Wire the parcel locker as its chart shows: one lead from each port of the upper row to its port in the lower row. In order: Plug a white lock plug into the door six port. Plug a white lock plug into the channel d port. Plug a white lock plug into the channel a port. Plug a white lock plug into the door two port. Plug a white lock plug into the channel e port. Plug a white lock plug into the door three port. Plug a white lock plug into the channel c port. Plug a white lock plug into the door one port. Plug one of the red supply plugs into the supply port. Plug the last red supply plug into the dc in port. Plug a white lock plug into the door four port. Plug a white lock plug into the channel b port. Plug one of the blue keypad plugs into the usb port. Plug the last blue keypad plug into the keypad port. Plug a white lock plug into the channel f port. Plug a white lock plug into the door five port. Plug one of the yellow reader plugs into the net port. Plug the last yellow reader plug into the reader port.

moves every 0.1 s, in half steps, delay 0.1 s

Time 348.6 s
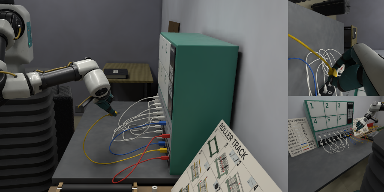C517 R470597517553576538442500582005t516533625i516560626m507545563r490543556l478542551e387556455

R568498479500534500500
R572500477499536498500
R569500474499536498500t501513496i501489497
R568500472500536500500t502515495i502487496
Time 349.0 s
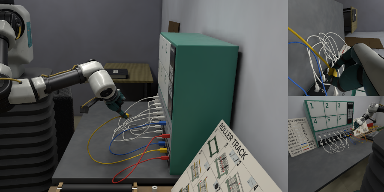C517 R485598512561576524463500593005t516533625i516560626m507545563r490543556l478542551e390563461

R570502471500538500500t502516495i502485495
R570506471499536498500t502517494i503482494
R577516474499530498500t502519493i503480492
R580526482499524498500t502520493i504479492
